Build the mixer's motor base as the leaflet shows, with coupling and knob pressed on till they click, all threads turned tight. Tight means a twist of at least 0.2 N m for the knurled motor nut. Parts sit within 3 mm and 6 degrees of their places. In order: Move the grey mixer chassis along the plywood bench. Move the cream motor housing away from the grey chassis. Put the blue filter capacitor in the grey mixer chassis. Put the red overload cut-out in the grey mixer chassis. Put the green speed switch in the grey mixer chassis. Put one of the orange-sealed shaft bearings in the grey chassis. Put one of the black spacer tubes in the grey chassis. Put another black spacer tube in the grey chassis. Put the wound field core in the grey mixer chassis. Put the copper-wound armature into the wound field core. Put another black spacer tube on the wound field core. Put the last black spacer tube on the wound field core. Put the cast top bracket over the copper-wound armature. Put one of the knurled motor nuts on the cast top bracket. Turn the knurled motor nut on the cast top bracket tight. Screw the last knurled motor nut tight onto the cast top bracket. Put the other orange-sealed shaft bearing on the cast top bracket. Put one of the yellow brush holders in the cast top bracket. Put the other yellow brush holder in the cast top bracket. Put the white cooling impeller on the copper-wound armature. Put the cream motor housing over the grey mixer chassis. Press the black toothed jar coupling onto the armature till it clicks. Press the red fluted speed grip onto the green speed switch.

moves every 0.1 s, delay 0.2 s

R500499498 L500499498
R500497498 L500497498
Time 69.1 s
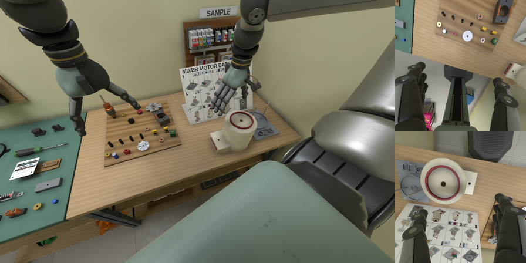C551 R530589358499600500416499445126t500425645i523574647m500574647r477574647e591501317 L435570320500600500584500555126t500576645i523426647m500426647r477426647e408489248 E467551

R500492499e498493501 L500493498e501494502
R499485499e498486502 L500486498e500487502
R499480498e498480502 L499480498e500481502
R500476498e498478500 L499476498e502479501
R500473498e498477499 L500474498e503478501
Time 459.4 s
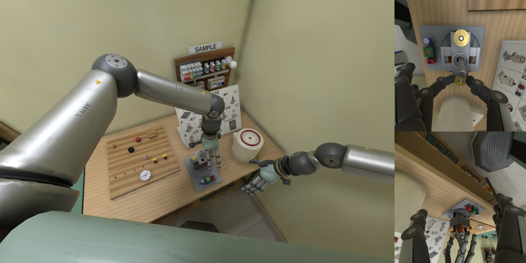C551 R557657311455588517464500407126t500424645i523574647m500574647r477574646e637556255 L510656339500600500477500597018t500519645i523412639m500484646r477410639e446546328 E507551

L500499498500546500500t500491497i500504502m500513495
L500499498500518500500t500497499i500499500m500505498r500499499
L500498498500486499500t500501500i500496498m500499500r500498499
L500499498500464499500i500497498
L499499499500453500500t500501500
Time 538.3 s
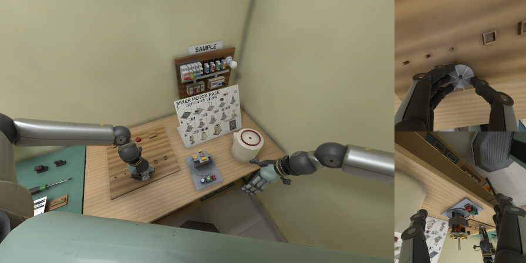C551 R557657311455588517464500407126t500424645i523574647m500574647r477574646e638557254 L427681321498600499600502508038t500529645i523482647m500473647r477481647e373563299 E507551

Lt500488497i500506498m500506499r500504498
Lt500483495i500508497m500508498r500507497
L500497499t500486496
L500491499
L500486500r500506498
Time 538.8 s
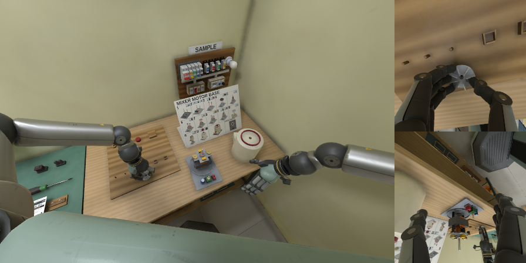C551 R557657311455588517464500407126t500424645i523574647m500574647r477574646e638557254 L427680321498600499600502508032t500526644i523483647m500476646r477483646e373563299 E507551

L500484499
L500486499
L499491499
L500495499
hold
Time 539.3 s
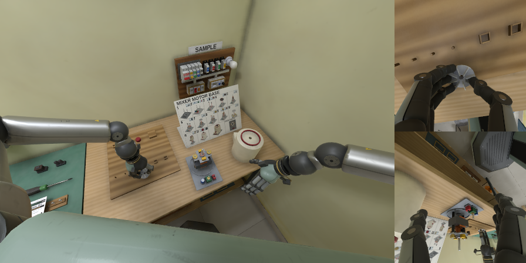C551 R557657311455588517464500407126t500424645i523574647m500574647r477574646e638557254 L427674321498600499600502508032t500526644i523484647m500476646r477483646e372561298 E507551

hold
hold
L506496500
L514491502500501500500
L526484505
L536479508500501500500
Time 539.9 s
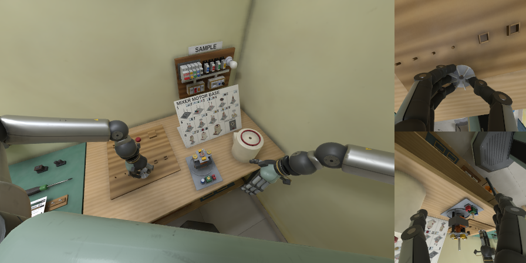C551 R557657311455588517464500407126t500424645i523574647m500574647r477574646e638557254 L428673321498600499600502508032t500526644i523484647m500476646r477483646e372560298 E507551

L541477508499502501500
L543476509499502500500
L543475508499502500500e534487527
L542475508499502500500
L542475508499502500500e538482523
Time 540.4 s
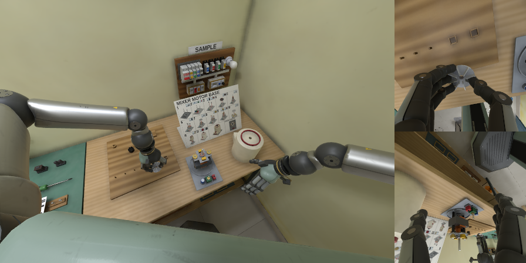C551 R557657311455588517464500407126t500424645i523574647m500574647r477574646e638557254 L446662325497600499600503505032t500526644i523484647m500476646r477483646e385557311 E507551

L543475508e542477521
L542475509500502500500e542477518
L542476508499502499500e541474513
L543476509499502499500e542476511
L541475508e542476507
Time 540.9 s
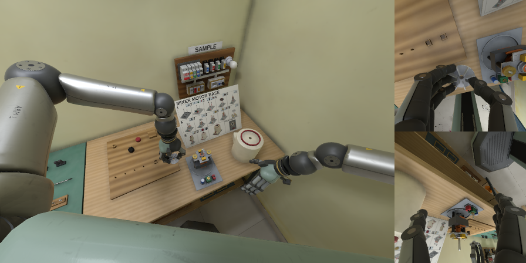C551 R557657311455588517464500407126t500424645i523574647m500574647r477574646e638557254 L470649330497600497600503501032t500526644i523484647m500476646r477483646e406547322 E507551

L541475508500502499500e541475504
L537479507e538482502
L534480507499502499500
L528486506
L519498504
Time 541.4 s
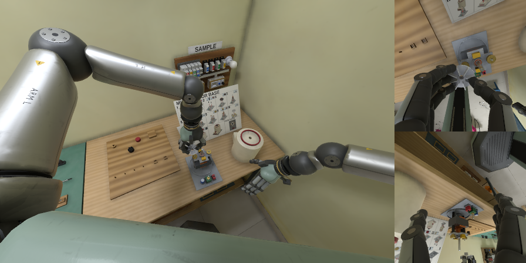C551 R557656311455588517464500407126t500424645i523574647m500574647r477574646e637557254 L492636335498600496600502498032t500526644i523484647m500476646r477483646e428533326 E507551

L512507502500501500500
L505510500
L500507499
hold
L498500499
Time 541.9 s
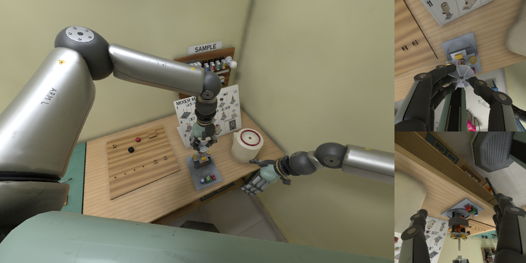C551 R556657311455588517464500407126t500424645i523574647m500574647r477574646e637557254 L502636337497600495600502496032t500526644i523484647m500476646r477483646e438534326 E507551

hold
hold
hold
hold
L498500499
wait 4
